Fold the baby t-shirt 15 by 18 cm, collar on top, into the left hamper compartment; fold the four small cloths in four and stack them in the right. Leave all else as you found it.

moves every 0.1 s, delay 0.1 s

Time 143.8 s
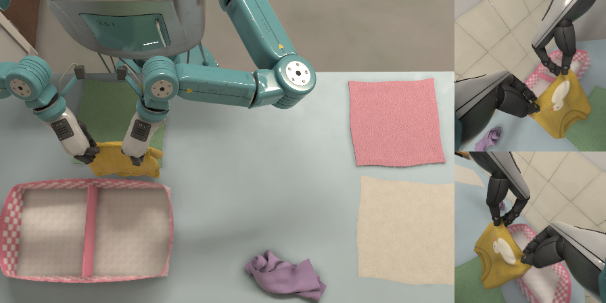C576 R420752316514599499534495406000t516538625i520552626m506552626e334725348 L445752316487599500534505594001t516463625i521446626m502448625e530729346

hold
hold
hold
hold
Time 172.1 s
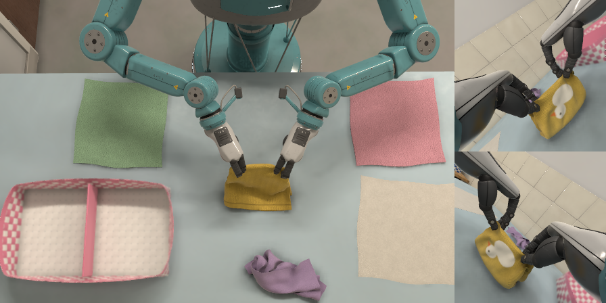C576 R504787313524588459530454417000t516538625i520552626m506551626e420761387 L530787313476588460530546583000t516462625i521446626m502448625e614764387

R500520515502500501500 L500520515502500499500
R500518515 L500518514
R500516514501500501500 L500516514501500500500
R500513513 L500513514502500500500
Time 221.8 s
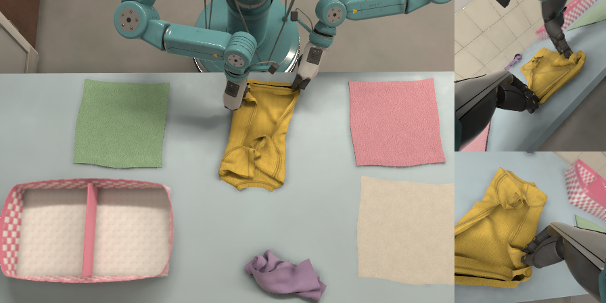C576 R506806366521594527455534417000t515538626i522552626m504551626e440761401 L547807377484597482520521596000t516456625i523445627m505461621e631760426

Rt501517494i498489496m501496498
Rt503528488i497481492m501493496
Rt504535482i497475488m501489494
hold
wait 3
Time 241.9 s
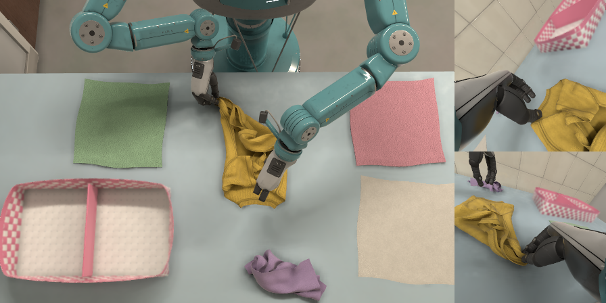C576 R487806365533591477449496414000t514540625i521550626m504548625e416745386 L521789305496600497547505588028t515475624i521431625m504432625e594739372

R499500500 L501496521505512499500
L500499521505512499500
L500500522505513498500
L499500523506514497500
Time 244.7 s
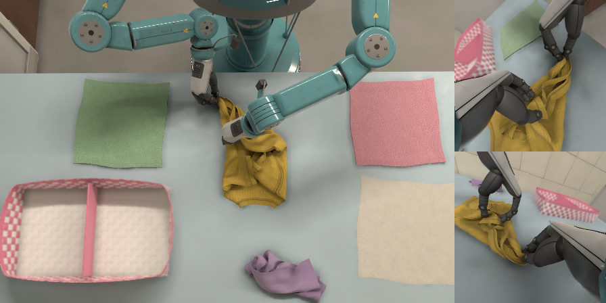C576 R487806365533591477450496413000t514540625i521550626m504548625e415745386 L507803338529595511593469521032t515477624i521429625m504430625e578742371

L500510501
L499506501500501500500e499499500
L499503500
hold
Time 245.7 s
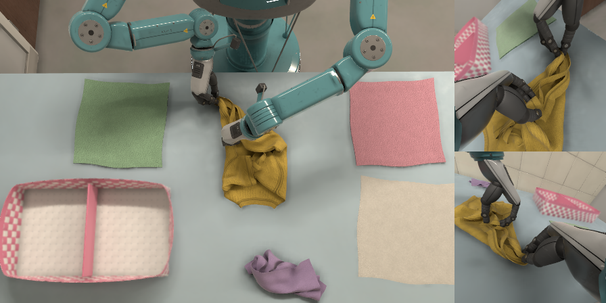C576 R487806365533591477450496413000t514540625i521550626m504548625e415745386 L508806338530595510593469520023t515472624i521433625m504434625e578742371

L502501499t500496500m500505500
L502500500t500496500i500504500m500505500
L502500500t500495500i500504500m500505500
Li500504500m500505500
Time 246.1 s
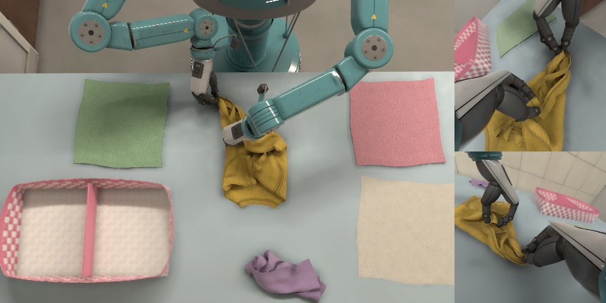C576 R487806365533591477450496413000t514540625i521550626m504548625e415745386 L508806338530595509593469520015t515468624i521436625m504439625e578743371

Lt500495500i500504500m500505500
Lt500495500i500504500m500505500
Lt500495500i500504500m500505500
Lt500495500i500504500m500505500
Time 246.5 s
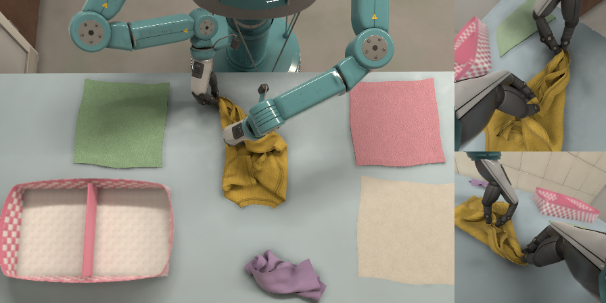C576 R487806365533591477450496413000t514540625i521550626m504548625e415745386 L509806338530595509593469520005t515463625i521441625m504445626e578743371

Lt500493500i500505500m500506500
Lt500492499i500506500m500507499
Lt500497499i500507500
Li500508499m500504498
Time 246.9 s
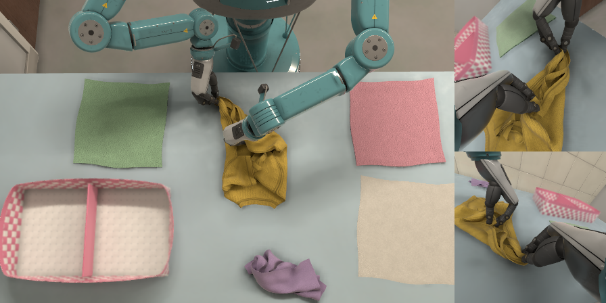C576 R487806365533591477450496413000t514540625i521550626m504548625e415745386 L509806338530595509593469520001t515462626i521444627m504448628e578743371

Lt500495498i500508498m500504498
Lt501481494i499510496m501507496
Lt503469488i498516492m501511494
Lt504460482i497520489m502514492
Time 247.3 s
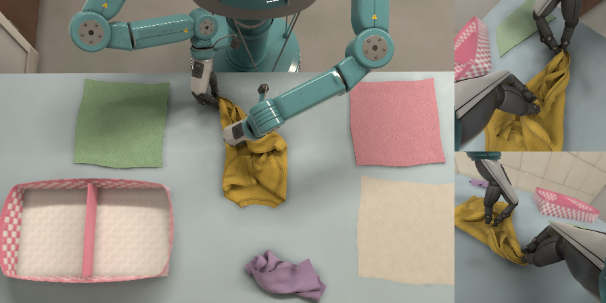C576 R487806365533591477450496413000t514540625i521550626m504548625e415745386 L509806338530595509593469520000t515464626i522449626m504449627e578743371

Li498520489
Li498521489
hold
hold
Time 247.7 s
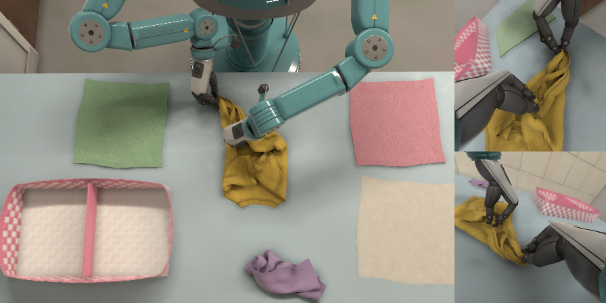C576 R487806365533591477450496413000t514540625i521550626m504548625e415745386 L509806338530595509593469520000t516461626i522446626m502451626e578743371

hold
L502497501
L504493503500499501500
L506488504500499503500
L507485505499499503500
L508484505499498503500
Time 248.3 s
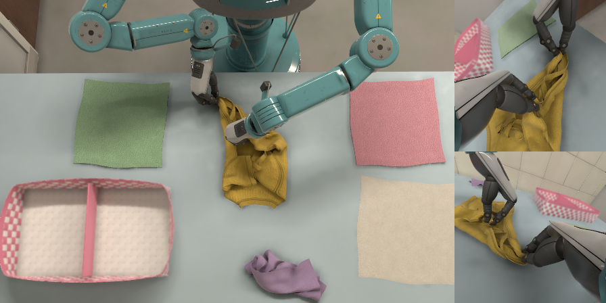C576 R487806365533591477450496413000t514540625i521550626m504548625e415745386 L510803339527596509594472521000t516461626i522446626m502452626e584741371

L508484505500498503500
L506487504
L504491503500499502500
L502496502
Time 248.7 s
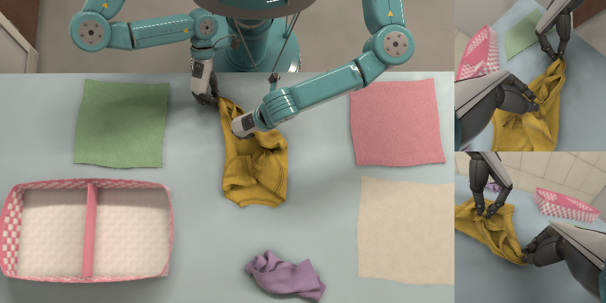C576 R487806365533591477450496413000t514540625i521550626m504548625e415745386 L513797341524597509594475523000t516460626i522446626m502452626e589740371

hold
hold
hold
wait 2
L502499503500500501500
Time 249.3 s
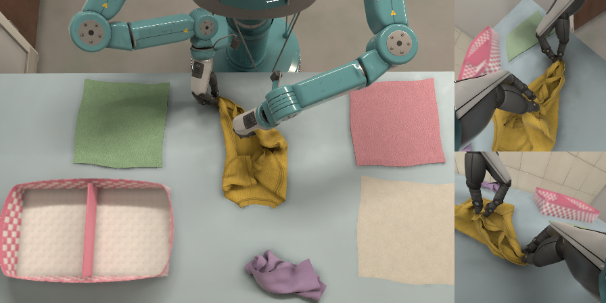C576 R487806365533591477450496413000t514540625i521550626m504548625e415745386 L513796341522597509594476524000t516460626i522446626m502452626e590739371

R500499501 L505497506500500502500
R501497501501501501500 L510495510500500504500
R501496501501501502500 L513494514500500505500
R501496501501501502500 L516494517500500506500
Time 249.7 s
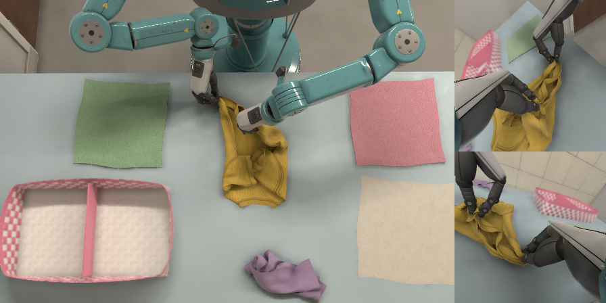C576 R487805365532592478449497414000t514540625i521550626m504548625e416745385 L517794345517598509595481524000t516460626i522446626m502452626e598740373

R501496501501501502500 L517494519500500507500
R501496502502501502500 L518495518500500508500
R501496502502502502500 L518497517500500508500e531501515
L517499515500500507500
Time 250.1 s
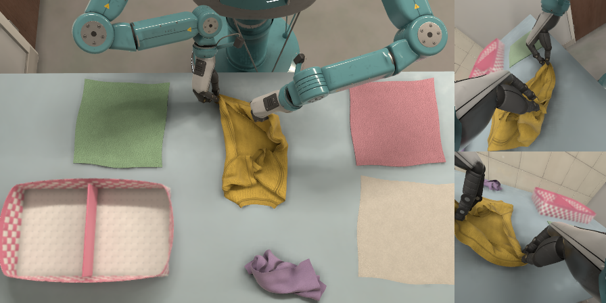C576 R487804366529593479448497415000t514540625i521550626m504548625e417744384 L523792352508599508597491524000t516460626i522446626m502452626e608741378

R500499501500501501500 L517501513500500507500
R500499501500501501500 L518503512500500507500
R501500502 L519504512500500507500
R501501502500501500500 L519505512500500508500
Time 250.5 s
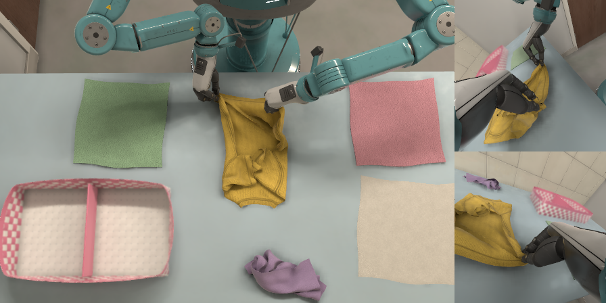C576 R487803367528594479447497415000t514540625i521550626m504548625e419744383 L530793358497600508597501524000t516460626i522446626m502452626e620743385

R500502502 L518506511500500508500
R500502502500501500500 L516507510499500507500
R499502502 L515507509499500506500
R500502502500501500500 L514509508499500506500
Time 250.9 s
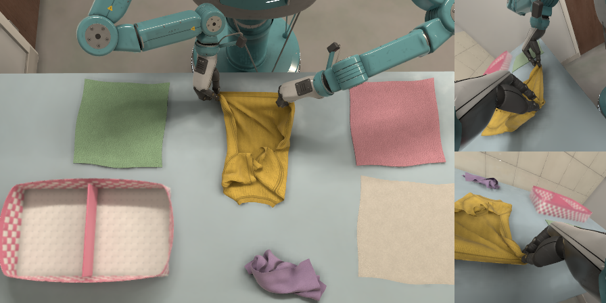C576 R488804367527594479446497416000t514540625i521550626m504548625e419746383 L537796362486599507596512524000t516460626i522446627m502452626e630745395

R500502502500502500500 L512512508499500506500
R500502501 L511514507499500506500
L511514506499500505500
R499501501 L509512505499500504500
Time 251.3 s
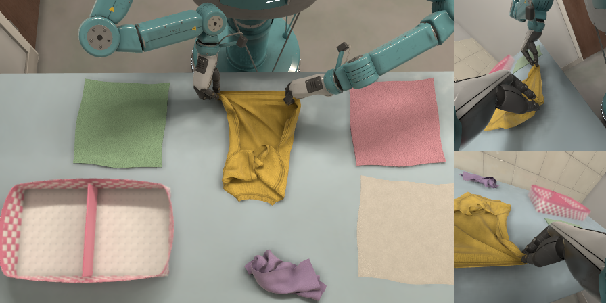C576 R488805368527594478444497417000t514540625i522550626m504548625e420747383 L543801366477597505595521524000t516459626i522445627m502452626e636747404

L506509503
L503505501500500501500
hold
hold
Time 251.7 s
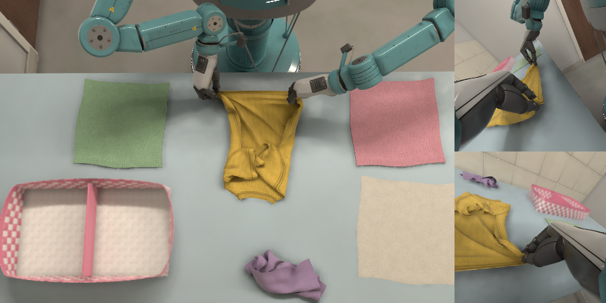C576 R488805368527594478444497417000t514540625i522550626m504548625e420747383 L544804367474597504594524524000t516459625i522445627m502452626e637748406

hold
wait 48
R502501500500501501500 L502501501500501499500
R505502501 L505502501500502499500
R508503503500501500500e512503495 L508503501499503499500
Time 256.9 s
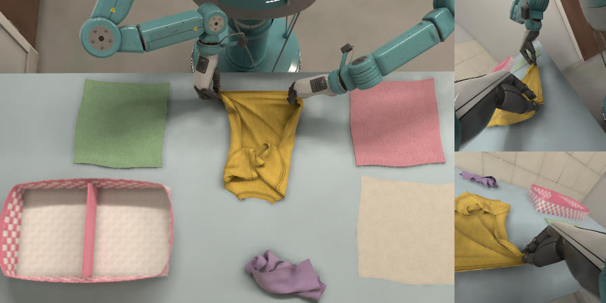C576 R488805368527594478444497418000t514540625i522550626m504548625e421747383 L544804367475597505594524523000t516459625i522445627m502452626e638748407

R510503504500502500500 L509504502499503498500
R510503504500502501500 L508504503500503498500
R509503503500502501500 L506503503500504497500
R506502502500502500500 L502500502500504496500
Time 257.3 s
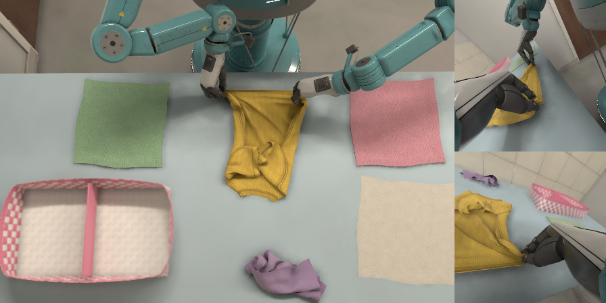C576 R493806370525594477441496419000t514540625i522550626m504548625e428751381 L548806368478597505596521517000t516459626i522445627m502452626e638747408

R503502502500502500500 L498496501501503494500
R503501503500502500500 L494493501501503492500
R503501502500502500500 L492492501501503490500
R502501501 L490493501500503489500
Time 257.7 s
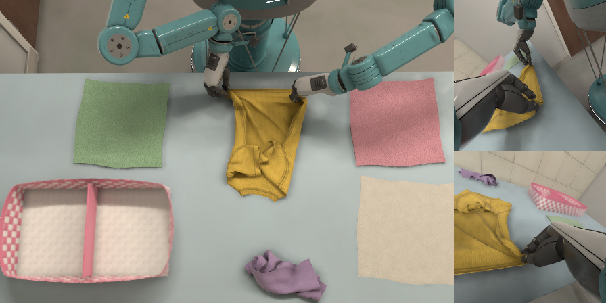C576 R494807371525594476439496421000t514540625i522550626m504548625e431753381 L547804369489599507599510513000t516459626i522445627m502452625e636746403

R501500501500501500500 L490495502500503489500m503511494e486494479
L489497502500503489500
L489499501500503489500
L488501501500504489500
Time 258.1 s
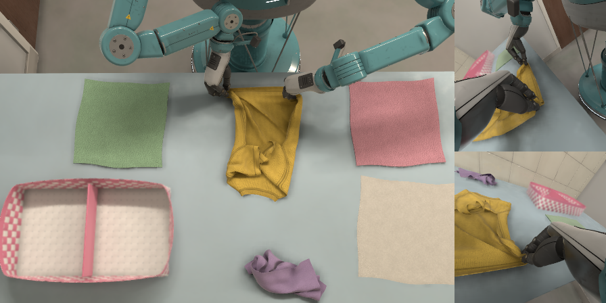C576 R495807371525594476438496422000t514540625i522550626m504548625e431753381 L543802369506600507599494509000t517460626i522445627m504452626e629745394

L488502501499504488500m501512493
L488502501499503489500
L489502502499503489500
L489504501498503489500
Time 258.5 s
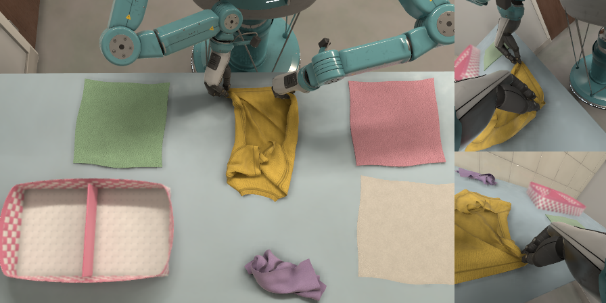C576 R495807371524594476438496422000t514540625i522550626m504548625e431753381 L539803370523597505597477504000t517460626i522445627m504452626e620744385

L489507501498504489500
L492507501498503490500
L494506501498502492500
L497504501
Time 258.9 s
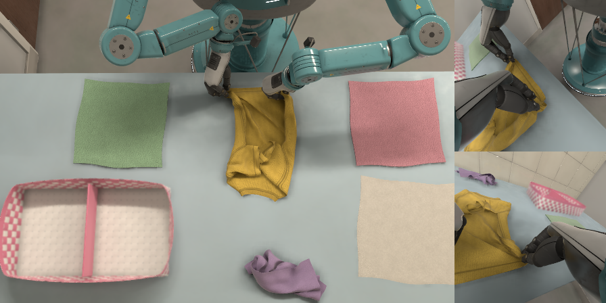C576 R495807371525594476438496422000t514540625i522550626m504548625e431753381 L535806370537593501593463500000t517460626i522446627m504452626e610745380

L499501500499501499500
L500500500
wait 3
L500501501
hold
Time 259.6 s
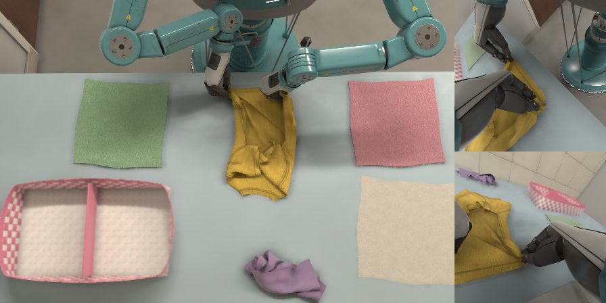C576 R495807371525594476438496422000t514540625i522550626m504548625e431753381 L535806370537593499593463500000t517460626i522446627m504452626e610745379

hold
hold
R500500500499498499500 L498499501501500500500
R500500500499496498500 L496497501
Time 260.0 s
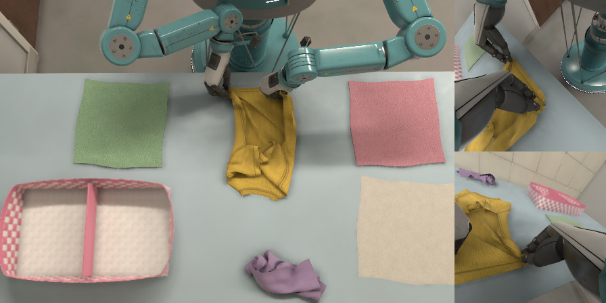C576 R495807371525594476439496421000t514540625i522550626m504548625e431753381 L535806370537593500593463500000t517460626i522446627m504452626e609745379

R499500500498493496500 L494496500
R498500500497491495500 L494497500
R498500500497490494500 L494499500
R499500501497490495500 L493501500
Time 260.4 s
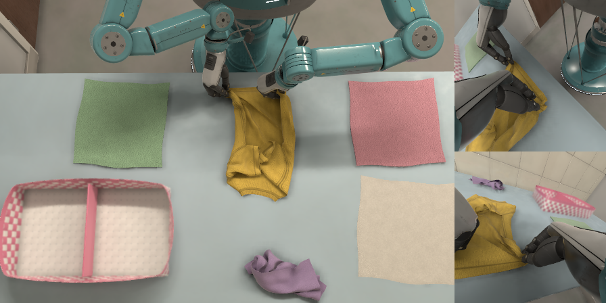C576 R495807371534591476449497414000t514540625i522550626m504548625e424750383 L532805370537593500593463500000t517460626i522446627m504452626e607745378

R499500500497492496500e483499509 L494503500
R500500500498495497500 L496503501
R500500500499497498500 L498502501
hold
